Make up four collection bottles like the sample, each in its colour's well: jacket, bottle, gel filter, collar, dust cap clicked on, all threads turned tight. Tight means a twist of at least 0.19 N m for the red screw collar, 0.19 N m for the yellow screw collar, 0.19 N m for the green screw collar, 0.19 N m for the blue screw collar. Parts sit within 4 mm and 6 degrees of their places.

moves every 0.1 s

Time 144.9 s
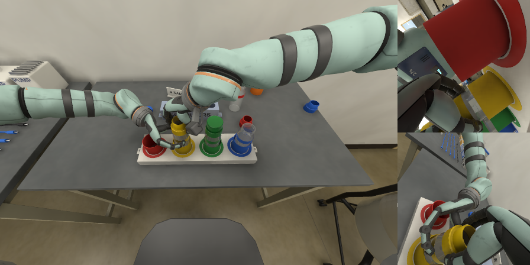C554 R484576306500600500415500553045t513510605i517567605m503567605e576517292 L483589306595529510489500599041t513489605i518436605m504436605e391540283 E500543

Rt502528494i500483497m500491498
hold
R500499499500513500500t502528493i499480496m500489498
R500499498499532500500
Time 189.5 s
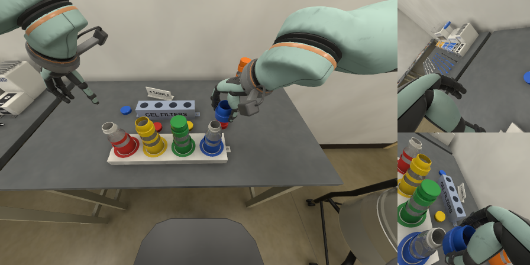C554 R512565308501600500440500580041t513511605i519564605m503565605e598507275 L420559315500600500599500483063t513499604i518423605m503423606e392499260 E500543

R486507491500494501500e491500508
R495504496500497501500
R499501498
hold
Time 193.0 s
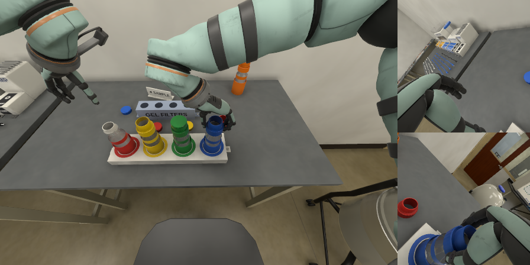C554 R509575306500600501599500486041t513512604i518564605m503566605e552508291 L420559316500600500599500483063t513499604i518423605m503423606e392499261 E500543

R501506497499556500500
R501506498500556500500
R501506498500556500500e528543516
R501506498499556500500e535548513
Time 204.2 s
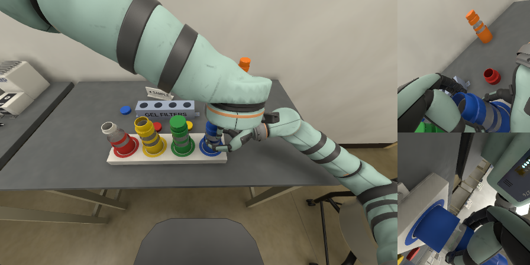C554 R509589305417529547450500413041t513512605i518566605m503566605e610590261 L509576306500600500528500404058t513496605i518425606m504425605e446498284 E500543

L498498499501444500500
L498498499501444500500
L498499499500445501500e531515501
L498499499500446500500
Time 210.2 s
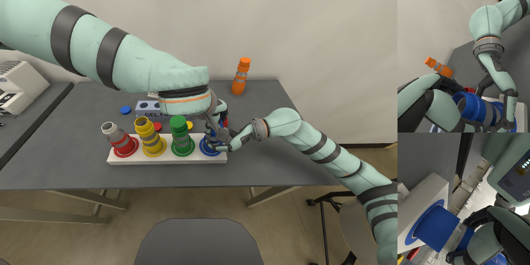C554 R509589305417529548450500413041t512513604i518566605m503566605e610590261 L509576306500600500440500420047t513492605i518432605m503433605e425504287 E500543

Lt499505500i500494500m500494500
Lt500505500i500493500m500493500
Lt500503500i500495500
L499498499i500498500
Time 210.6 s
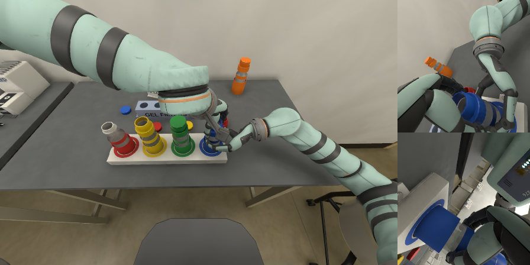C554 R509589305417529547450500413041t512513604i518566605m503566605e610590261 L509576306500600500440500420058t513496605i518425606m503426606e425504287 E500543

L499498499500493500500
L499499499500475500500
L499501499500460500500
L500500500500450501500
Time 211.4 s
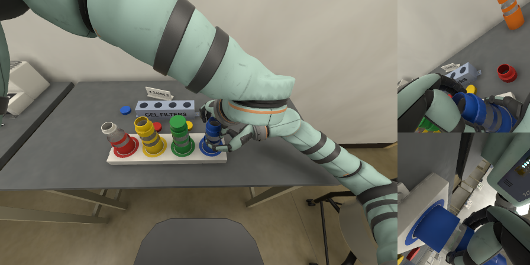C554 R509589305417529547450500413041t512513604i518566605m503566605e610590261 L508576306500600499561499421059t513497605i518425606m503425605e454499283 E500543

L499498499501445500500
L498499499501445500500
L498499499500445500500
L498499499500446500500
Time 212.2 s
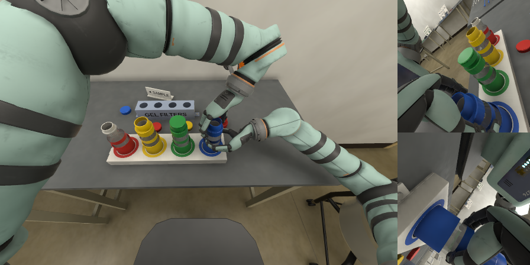C554 R509589305417529547450500413041t512513604i518566605m503566605e610590261 L508576306500600500571500571059t513497605i518425606m503425605e465514289 E500543

L498499499500445500500
L498499498500446500500
L498499497500445500500
L498499497500445499500
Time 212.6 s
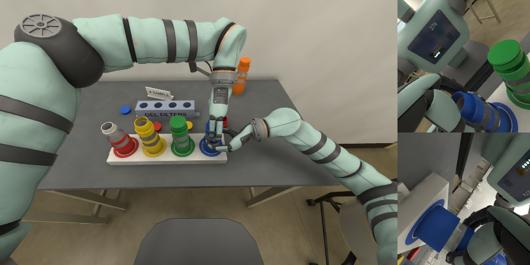C554 R509589305417529547450500413041t512513604i518566605m503566605e610590260 L508576306499600500493500600059t513497605i518425606m503425605e448524297 E500543

L499499498501445499500
L500498498501445499500
L500498498500445499500
L500498498500445499500
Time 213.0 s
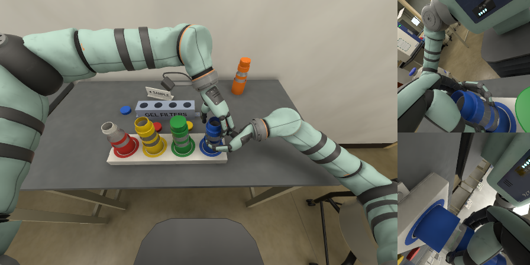C554 R509589305417529547450500413041t512513604i518566605m503566605e610590260 L508577306498600500421499561059t513497605i518425606m503425605e426530298 E500543

L500498498501448499500t500497500i500503500m500504500
L500498497501457498500t500496500i500504500m500505500
L501497497501470498500i500504500m500505500
L501498498500486499500t500496500i500504500m500505500
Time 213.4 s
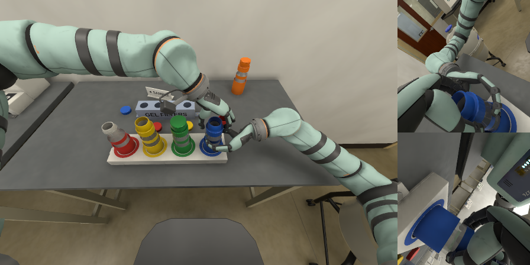C554 R509589305417529547450500413041t512513604i518566605m503566605e611590261 L509576305500600500400500508051t513493605i518429606m503430606e415524293 E500543

L500499499t500496500i500504500m500505500
Li500504500m500505500
L499499499500500500500t500496500i500505500m501500500
Lt500498500i500502500m501501500
Lt501487499i500507499m500505499
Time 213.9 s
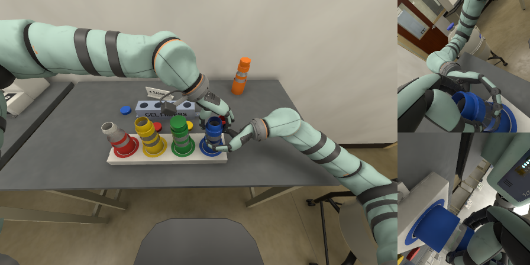C554 R509589305417529547450500413041t512513604i518566605m503566605e610590261 L509576305500600500400500507045t513490605i518432606m504433606e415523293 E500543

Lt502477496i499514498m500509498
L499498499500501500500t502473494i499517497m500511497
L499498499500515500500
L499498499500532500500t502473493i499520496m501513497
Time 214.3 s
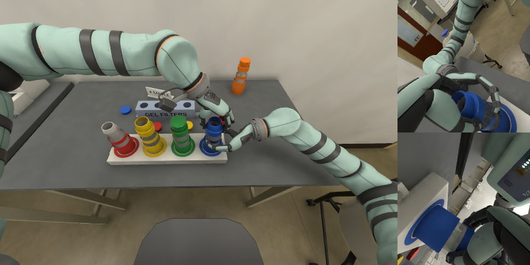C554 R509589305417529547450500413041t512513604i518566605m503566605e610590261 L509576305500600500401500517042t513488605i518433605m503434605e416525294 E500543

Rt504532491i500477494m500488497 L499499499500545500500
L499499499500551500500m501512497
L499498499501554500500
L499499499501555500500
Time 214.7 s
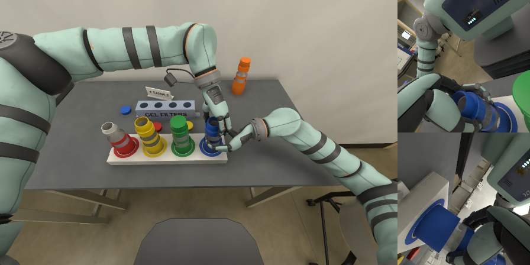C554 R509589305417529548450500413041t512512604i519566605m503566605e610590260 L508576305500600500448500586042t514488605i517433605m503434605e430529298 E500543

L499499499500554500500
L499498499500554500500
L499498499501555500500
L499498499501555500500
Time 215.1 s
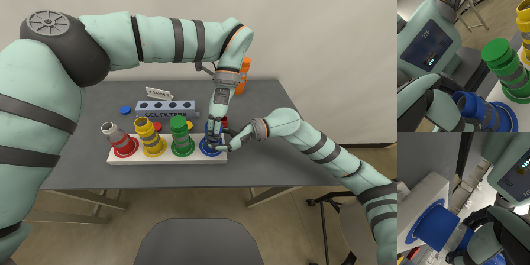C554 R509589305417529548450500413041t513512604i519566605m503566605e610590261 L508577306500600500529500596042t514488604i517434605m503434605e451523296 E500543

L499498499500554500500
L499498499500554500500
L498498499500554500500
L498498499500554500500
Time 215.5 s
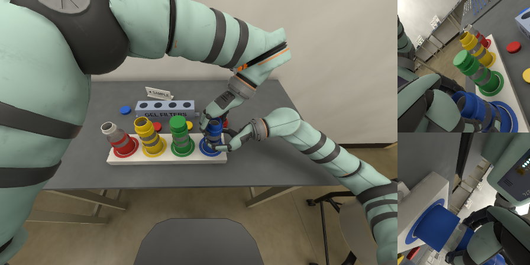C554 R509589306417529548450499413041t513512604i519566605m503566605e610590261 L508577306500600500590500544042t513489604i517434605m503435605e466513288 E500543

L499498499500555500500t500472493i500518496
L499498499500555500500
L499498499500554500500
L499498499500553500500
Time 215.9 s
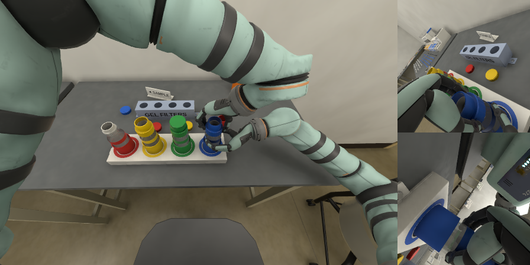C554 R509589306417529548450499413041t513512604i519566605m503565605e610590261 L508577306500600500592500461042t512489604i518434605m503435605e465504283 E500543

L499498499500553500500
L499498498500553500500
L499498498500551500500
L499498498500548499500e463499507
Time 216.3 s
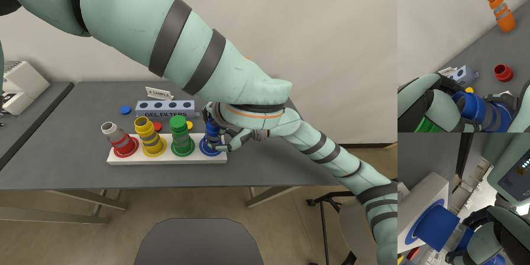C554 R509589306417529548450500413041t513512604i519566605m503566605e610590261 L509577306499600500536500407042t514489604i518435605m503435605e453498283 E500543

L499498499500544499500
L500498499500541499500
L500498498499538499500
L499498498499536499500t495471493m501508498
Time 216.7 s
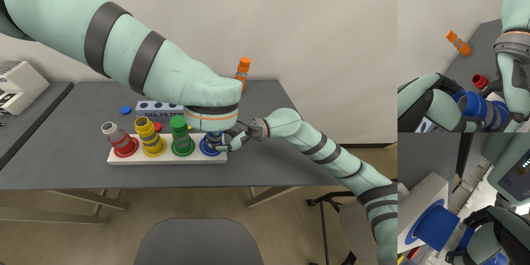C554 R509589305417529548449500414040t513512604i519566605m503565605e610590260 L509577306500600500476500403040t520489604i517434605m503437605e438500286 E500543

R499499499 L499498499500532499500t492471493i501518496
L499498498500527500500
L499499498500517500500t485472493i501519496
hold
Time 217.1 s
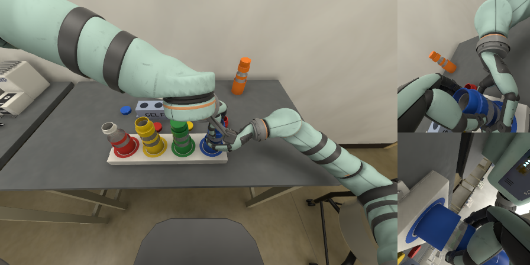C554 R509589306418529549449500414039t513513604i518565605m503564605e611590260 L509577306500600501447501415039t523487604i516433605m502437605e428503287 E500543

L500499499499503500500t482473492i502521496
hold
L499499499
Rt502526493i499481495m501493498 Lt489475494i500517497m501507498
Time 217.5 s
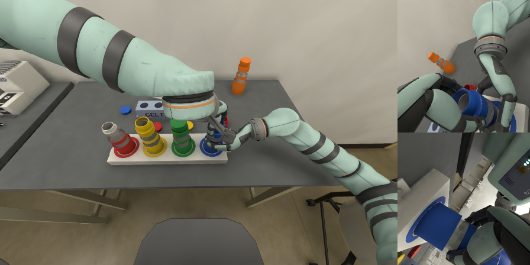C554 R509589306418529549449500414037t513515604i518565605m503563605e610590261 L509577305500600500446500416040t520488605i518433605m503437605e428504287 E500543

Rt501511499i500492499m500497500 Lt495490499i500507499m500503499
R504498496t500499500i501500500m500501500 L499498499t501500500i499500500m499500500
R504498496t500499500i501501500 Lt500501500i500499500m500499500
Rt500499500i500501500m500501500 Lt499501500i500498500m500498500
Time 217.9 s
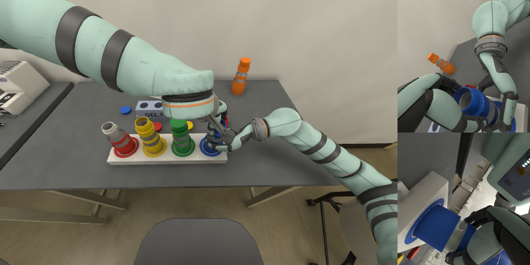C554 R509589305417529548450500413043t513511604i519568606m502565606e610590261 L509576305500600500446500416044t522490605i518431605m502436605e427504287 E500543

Rt501499500i500501500m500502500 Lt499502500i500498500m500497500
Rt501499500i500502500 Lt499503500i500497500m500496500
R500499498t501493500i500508500m501508499 L499496500t496508500i500492500m500491500
R501498498t501488499i499511499m501511499 L499491500500498500500t494511500i500489500m501487500
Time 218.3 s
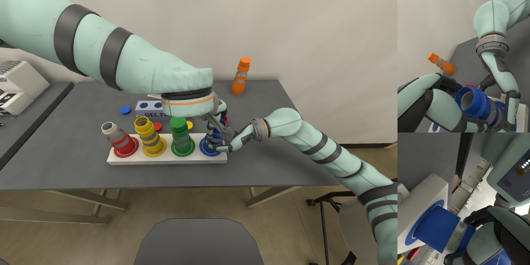C554 R510589305417529547450500413053t513507604i518573606m503571605e611590260 L509576306500600500446500416056t519495605i518425606m502429605e427504287 E500543

R505496496t500491500i499507500 L498479500500492500500t494508500i500492500
R510495492t499496500i500502500 L495466502500484500500t496504500i500498500
R514493490t499500500i500499500m500501500 L493460504501475500500t497501500
R516492489 L492461505501467500500
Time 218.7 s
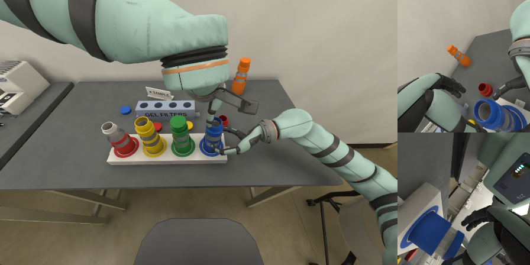C554 R515587302417529548450500413064t513501604i518577605m503577605e614588257 L507561308500600500473500404068t514502605i518420606m503421605e428496281 E500543

R516493490t500501500 L491471505500464500500
R514494492500499500500 L490483506500463500500
R513496498500494499500 L490492506500462501500
R513497504500488499500 L489497506500462501500
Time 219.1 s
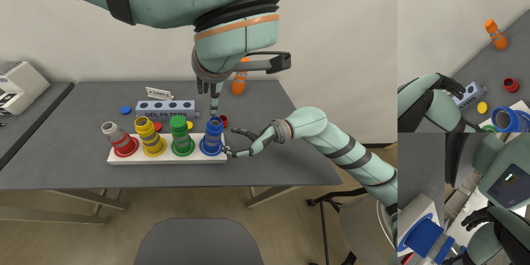C554 R522585300414530542456500410063t513501604i518577605m503577605e618585253 L503555311500600499530499405068t513502605i518421606m503421605e437489276 E500543

R515498510499482496500 L489499505501463501500
R518497514497476491500 L489500504501463500500
R517496515496475485500 L489499504500463500500
R515496514497477480500 L488499503500463501500
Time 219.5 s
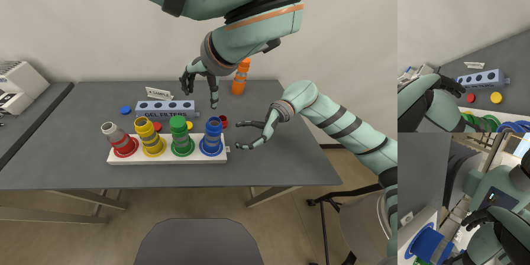C554 R529585305411545509489500401063t513501604i518577605m503577605e614575267 L498555313500600500577499436068t513502605i518421606m503421605e447488274 E500543

R514496513499478478500 L488499502500463501500
R513496512501479477500 L489498502500464501500
R512496512504479477500 L489498501498464501500
R512496512505479477500 L488499501495464501500
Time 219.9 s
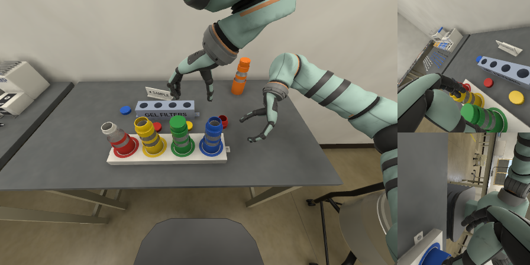C554 R536585310432571485522500403063t513501604i518577605m503577605e605558282 L494555314500600497599500488068t513502605i518421606m503421605e455490275 E500543

R512497511507479477500 L488500501491465500500
R511497510509479477500 L488499501488466499500
R511497510510479478500 L488499500485468497500
R512497510512479479500e473454509 L487499499483469494500
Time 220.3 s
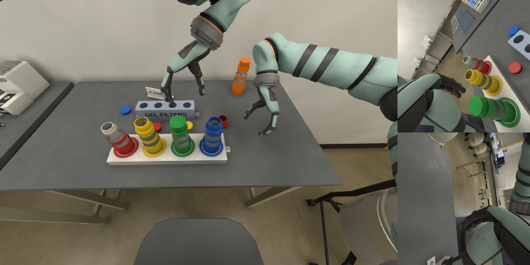C554 R543584315464591478552500414063t513501604i518577605m503577605e594539290 L489555314509597478592500540068t513502605i518421606m503421605e457496280 E500543

R513498509514478480500e475455504 L487500498483469490500
R513499508515478482500e481467501 L486500497484469488500
R514502509515477485500 L485501495484470486500
R516504510514476488500 L485501493485471484500
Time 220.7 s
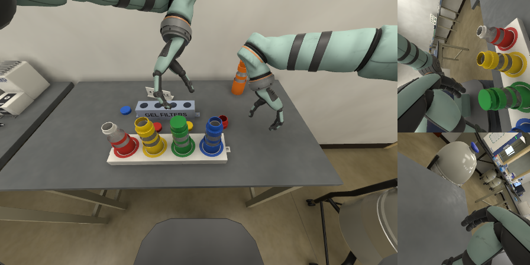C554 R551586320493600493578501438063t513501604i518577605m503577605e587524291 L485555313541585467563500577068t513502605i518421606m503421605e443502287 E500543

R518504511510473492500 L485501492488471483500
R521505513506471496500 L486501490490471481500e440509495
R522505514503470499500 L486500488491471478500e440507487
R523505514501469500500 L487501487493472477500
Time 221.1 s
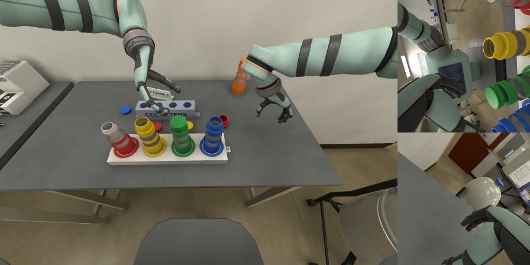C554 R561588327500600499598500478063t513501604i518577605m503577605e590520288 L480555309576562482523500597068t513502605i518421606m503421605e416506285 E500543

R523505514501470500500 L487501485497472476500
R523506514501470500500 L487502483499472476500
R521505513500472500500 L487501479501472480500
R518504511500476500500 L487500477503471486500e452510452
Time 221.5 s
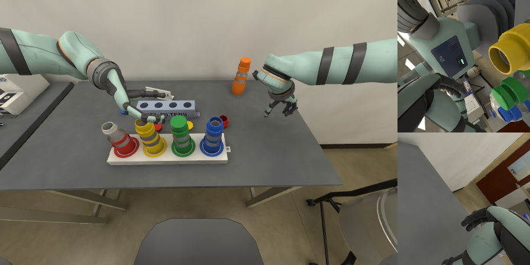C554 R571591334500600499598500522063t513501604i518577605m503577605e598520282 L474556303592534519479501598068t513502605i518421606m503421605e389511269 E500543

R513503507501483500500 L491499480502478492500e467506460
R508501503501491500500 L495499486501487497500
L499499494
R501500501500499500500 L500499498500499500500
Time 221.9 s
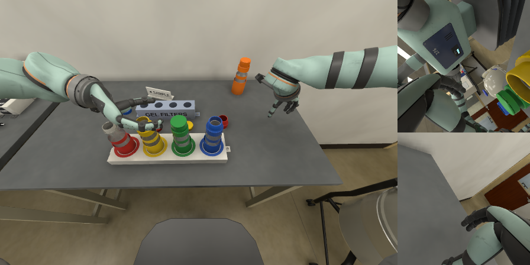C554 R574592336500600500594500534063t513501604i518577605m503577605e602521280 L472555300589529536462501593068t513502605i518421606m503421605e379514257 E500543

hold
hold
hold
hold
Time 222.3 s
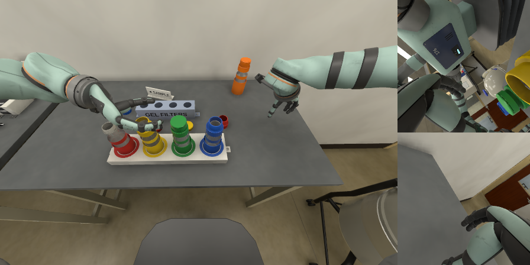C554 R573592336500600500594500535063t513501604i518577605m503577605e602521280 L472555299589529536462501593068t513502605i518421606m503421605e379514256 E500543

R501498498
L502498499
R501498499
hold
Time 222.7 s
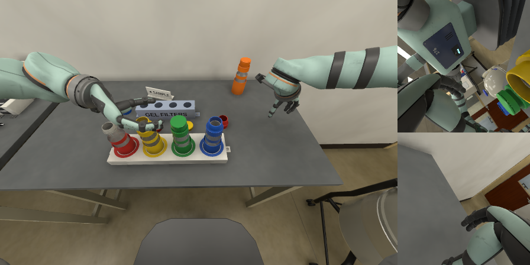C554 R574592336500600500594500535063t513501604i518577605m503577605e602520280 L473555299589529536462501593068t513502605i518421606m503421605e379514257 E500543

hold
hold
B500506500
B500518501
B500531502
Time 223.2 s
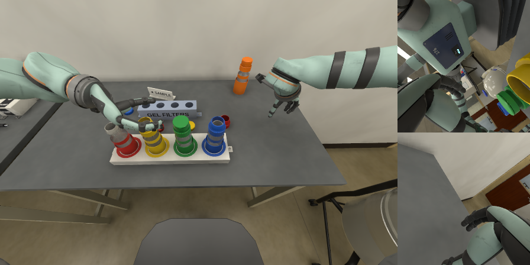C554 R573593336499600500594501535063t513501604i518577605m503577605e601520280 L472555299588530536462500593068t513502605i518421606m503421605e378514257 E500543

B500543502
B501553503
B501558503
R500499499 L500499499 B500558503
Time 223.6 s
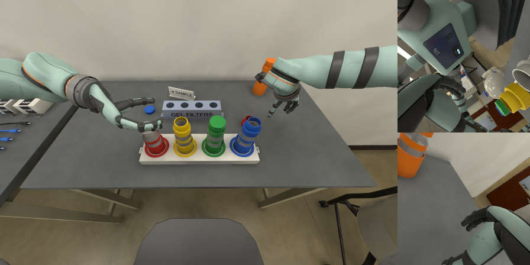C554 R574592336500600500594500535063t513501604i518577605m503577605e606520280 L472555299589529536462501593068t513502605i518421606m503421605e383514256 E500543

B500553503
L504498498501500501500 B500547503
B500537502
B500523501
